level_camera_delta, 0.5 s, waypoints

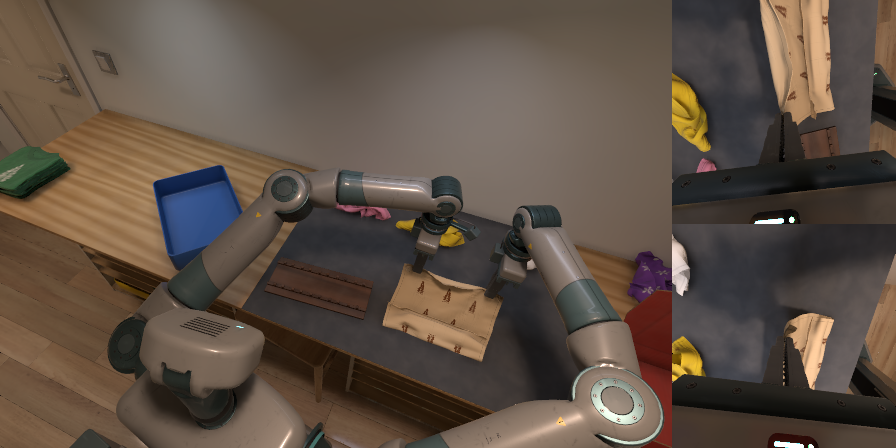R 421 780 488, 0 100 0, -40 -1 -92, 3. L 247 781 561, -2 100 0, -40 -1 -92, 3. Base. Camera 1820, 3 74 67, 100 -3 0

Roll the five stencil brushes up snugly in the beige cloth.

R525546557501500499502 L525545557501500500502 B500500500
